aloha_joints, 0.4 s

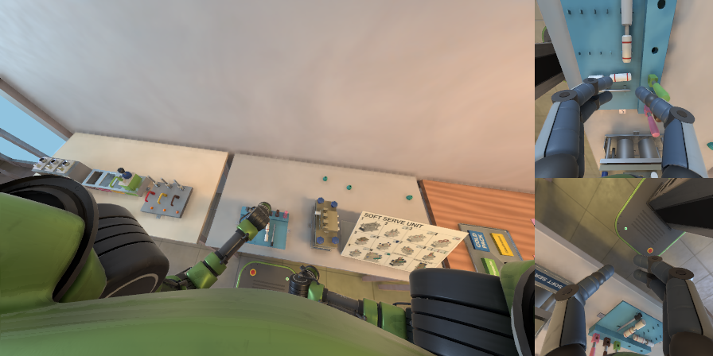R joints -81 -36 106 -32 -96 -50, 150 -151 75, 1 0 -100, -70 71 0, 26, tips 0 -22 145, 12 21 147, -12 21 146. L joints -31 -17 102 -21 -49 -146, 376 74 113, 0 -1 -100, 99 -11 0, 31, tips 0 25 146, 12 -24 147, -12 -23 147. Torso joints 838. Base. Camera 97 10 1022, 50 8 -86, 16 -99 0
[-0.545, -0.299, 1.781, -0.362, -0.859, -2.551, 0.25, 0.000, 0.025, 0.146, 0.012, -0.024, 0.147, -0.012, -0.023, 0.147, -1.422, -0.622, 1.855, -0.551, -1.680, -0.865, 0.21, 0.000, -0.022, 0.145, 0.012, 0.021, 0.147, -0.012, 0.021, 0.146, 0.838, 0.000, 0.000, 0.000]

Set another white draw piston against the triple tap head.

[-0.195, -0.332, 1.642, -0.201, -0.627, -2.835, 0.25, 0.000, 0.025, 0.146, 0.012, -0.023, 0.147, -0.012, -0.024, 0.147, -1.421, -0.622, 1.855, -0.551, -1.680, -0.865, 0.21, 0.000, -0.023, 0.145, 0.012, 0.021, 0.146, -0.012, 0.022, 0.146, 0.838, 0.000, 0.000, 0.000]
